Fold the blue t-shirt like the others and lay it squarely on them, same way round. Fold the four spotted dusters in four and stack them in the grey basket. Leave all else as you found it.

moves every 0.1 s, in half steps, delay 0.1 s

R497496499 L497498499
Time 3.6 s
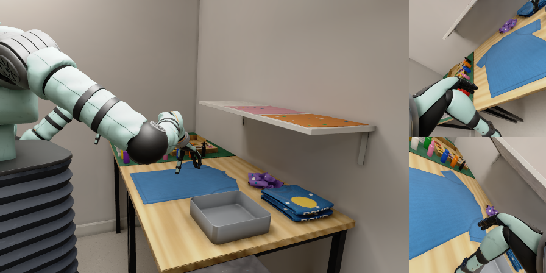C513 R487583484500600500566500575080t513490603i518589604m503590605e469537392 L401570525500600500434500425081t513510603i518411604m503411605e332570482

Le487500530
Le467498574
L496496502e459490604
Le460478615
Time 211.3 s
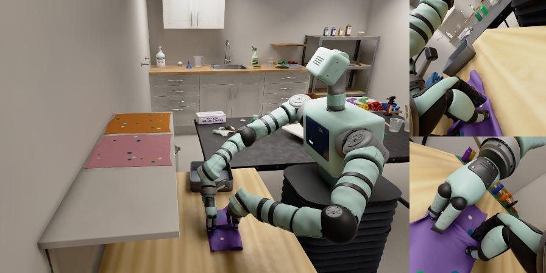C522 R507676458500600498501498400012t513524605i518548606m504550605e547618540 L528676461499600502526502403010t512476605i518457605m503452605e584614390

Rt500506500i500493499m500495500 Lm500505500
Rt500506500i500492498m500495500 Lt501494500i499504499m500505500
Rt500508500i500493498m500494500 Lt500499500i499504499m500505500
Rt500503499m500494499 Lm500506500
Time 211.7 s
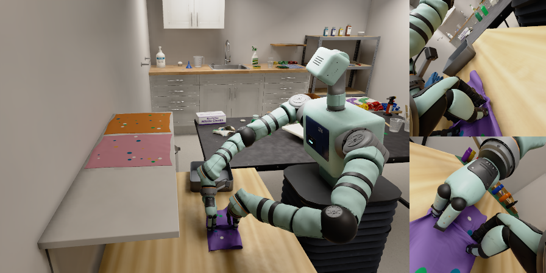C522 R507676458500600498501498400006t513525606i519543606m504545606e547618540 L528676461499600503526503403004t512474605i518459605m503455606e584615390

Ri499498499m500493499 Lm500506499
Rt500510498i499497499m500498499 Lt501493499m501502499
Rt501518495i498492497m500497498 Lt502485496i499507497m501504497
Rt502525491i498487494m500495496 Lt503478492i498512494m501506496
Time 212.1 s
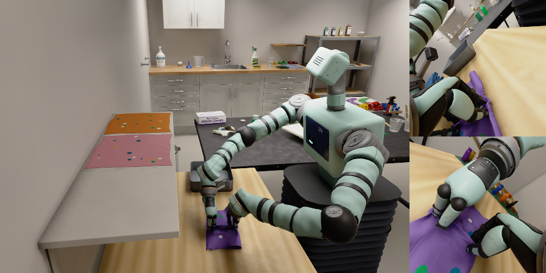C522 R507676458500600498501498400001t512529605i518542606m503542606e547618540 L528676461499600503526503403001t512473605i518460605m504458605e584615390

Rt503525490i498485493m501493496 Lt503476491i498514493m500507496
Rm501493496
Rt502525490m501492496
hold
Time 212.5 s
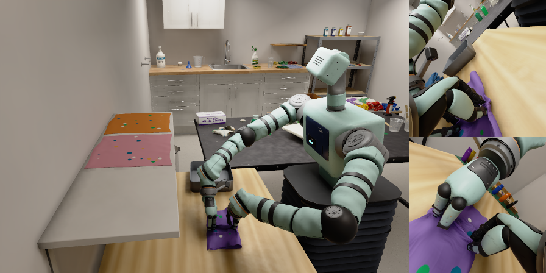C522 R507676458500600498501498400000t513530605i519542605m504543606e547618540 L528676461499600503526503403000t511472605i517460605m502459605e584615390

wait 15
R501496504 L501498502
R501488504 L501490502
R500474503 L503476503
R501462502501500502500e490474501 L503462503497500500500
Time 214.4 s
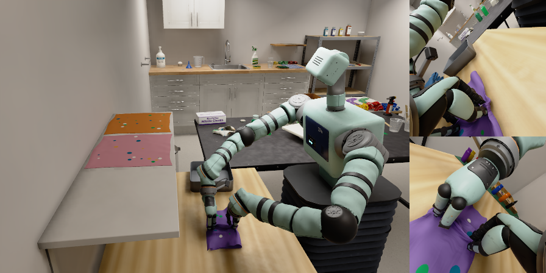C522 R507674458500600498501498400000t513530605i519542605m504543606e546617541 L527674461499600503526503403000t511472605i517460605m502459605e584613389

R504452502503500500500 L505452503
R504446505503500500500 L507446505496500498500
R503444503 L505446503m502506497
R500444506 L501446504
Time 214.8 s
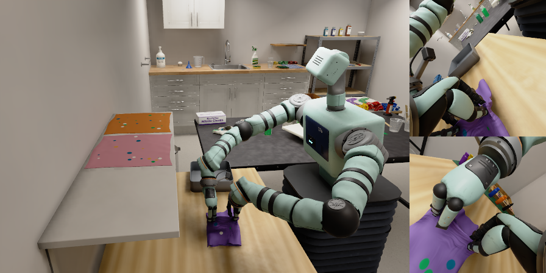C522 R507663458499600500501500400000t513530605i519542606m504543606e543610543 L528663461500600500526500403000t511472605i517460605m502459605e583606388

R501446507502500499500 L501446507
R501446510 L501446510
R502448517 L502448517
R498450525 L501454526
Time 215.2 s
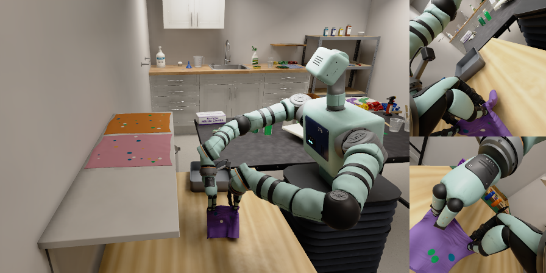C522 R507652460500600501501501400000t513530605i519542606m504543606e540604546 L528652463500600500526500403000t512472605i517460605m503459605e581600388

R497460537 L499464535
R495470544 L497472542
R497478545 L497480542
R497484539 L498486541
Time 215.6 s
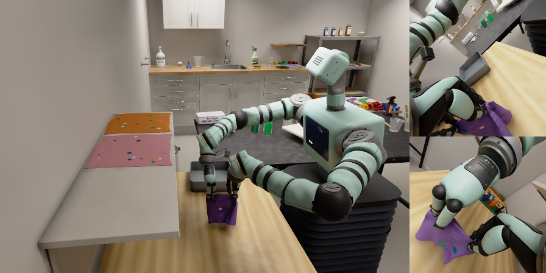C522 R506645468500600501501501400000t513530605i519542606m504543606e538602555 L527646471500600500526500403000t512472605i517460605m503459605e576598392

R496490530 L499490530
R499494520 L500494518
hold
R501498504 L503498503
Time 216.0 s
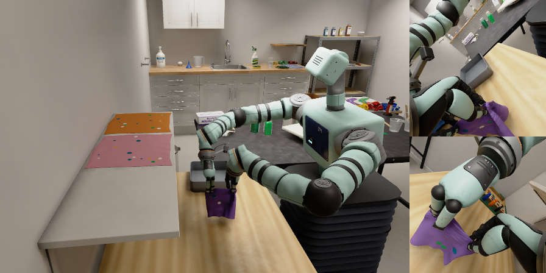C522 R506644472500600500501500400000t513530605i519542606m504543606e538601559 L526645475500600500526500403000t512472605i517460605m503459605e574598394

hold
hold
hold
hold
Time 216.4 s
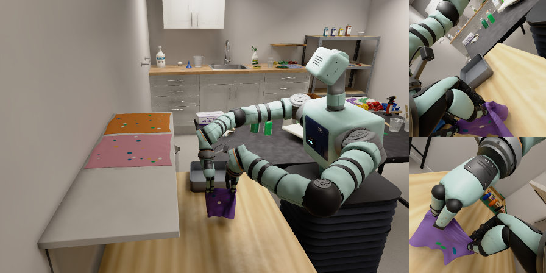C522 R505645472500600501501501400000t513530605i519542606m504543606e538602559 L526645475500600500526500403000t512472605i517460605m503459605e574598394

hold
hold
hold
hold
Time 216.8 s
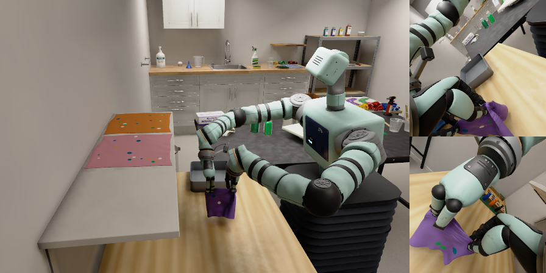C522 R505645472500600501501501400000t513530605i519542606m504543606e538602559 L526645475500600500526500403000t512472605i517460605m503459605e574598394

hold
hold
hold
hold
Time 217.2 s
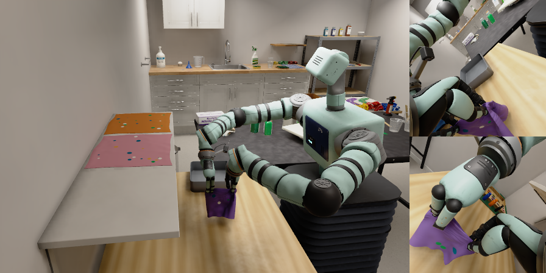C522 R505645472500600501501501400000t513530605i519542606m504543606e538602559 L526645475500600500526500403000t512472605i517460605m503459605e574598394

hold
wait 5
R501496507 L501498507
R499498517e499496511 L500498516
R496500530 L498500528500502500500
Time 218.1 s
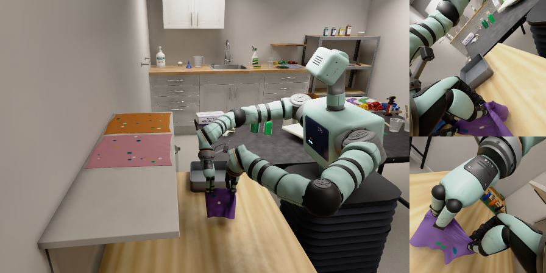C522 R505645473500600501501501400000t513530605i519542606m504543606e538601561 L526645476500600500526500403000t512472605i517460605m503459605e573598395

R494500542 L496502541
R493500551498502501500 L493502551
R493502559 L493502556498502501500
R493502562500502500500 L494502558e467502544
